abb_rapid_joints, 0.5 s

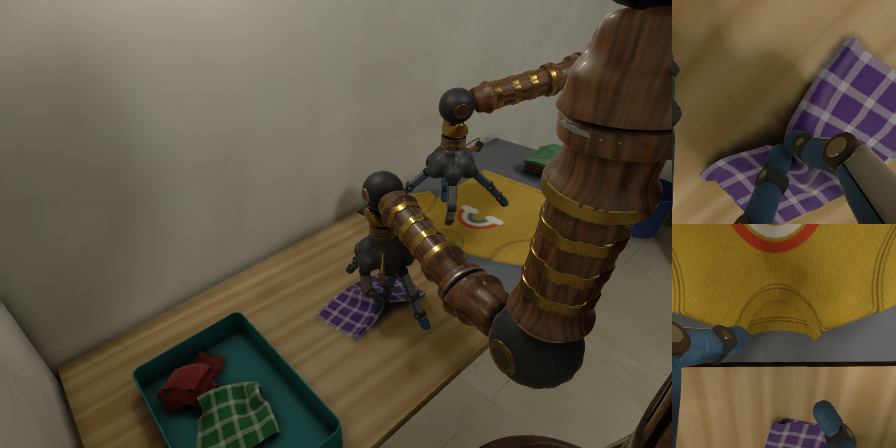R joints 55 55 -111 101 50 -79 -78, 576 -194 124, 1 0 -100, -70 71 -1, 88, tips 0 -53 179, 146 0 157, 0 54 179, -146 0 157. L joints 3 -2 -20 99 -1 -97 -74, 505 108 51, 0 0 -100, 1 100 0, 0, tips 0 14 182, 125 0 173, 0 -3 181, -126 0 173. Torso joints 598. Base. Camera -43 625 778, 67 -48 -57, -63 -78 -8
T_ROB_R: MoveAbsJ [54.7,54.9,-110.6,100.8,50.3,-79.1,-78.2], vmax, fine, tool0;
T_ROB_R: g_MoveTo 87.7;
T_ROB_R: Set_thumb [0.0,-53.5,178.6];
T_ROB_R: Set_index [145.8,0.0,157.3];
T_ROB_R: Set_middle [0.2,53.9,178.6];
T_ROB_R: Set_ring [-146.3,0.0,157.2];
T_ROB_L: MoveAbsJ [3.5,-2.0,-20.2,98.7,-0.6,-96.7,-73.9], vmax, fine, tool0;
T_ROB_L: g_MoveTo 0.0;
T_ROB_L: Set_thumb [0.0,14.3,181.7];
T_ROB_L: Set_index [125.4,0.0,173.4];
T_ROB_L: Set_middle [0.4,-3.4,180.9];
T_ROB_L: Set_ring [-125.5,0.0,173.3];
Set_torso [597.5];
Set_base [0.0,0.0,0.0];

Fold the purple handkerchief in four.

T_ROB_R: g_MoveTo 88.1;
T_ROB_R: Set_thumb [0.0,-53.4,178.6];
T_ROB_R: Set_index [145.8,0.0,157.2];
T_ROB_R: Set_middle [0.2,54.3,178.1];
T_ROB_R: Set_ring [-145.6,0.0,157.3];
T_ROB_L: MoveAbsJ [3.5,-1.2,-20.1,98.8,-0.3,-97.5,-73.9], vmax, fine, tool0;
T_ROB_L: g_MoveTo 0.3;
T_ROB_L: Set_thumb [0.0,-23.2,154.0];
T_ROB_L: Set_index [129.2,0.0,170.7];
T_ROB_L: Set_middle [0.4,45.2,140.6];
T_ROB_L: Set_ring [-128.7,0.0,171.2];
Set_base [0.1,-0.2,0.0];
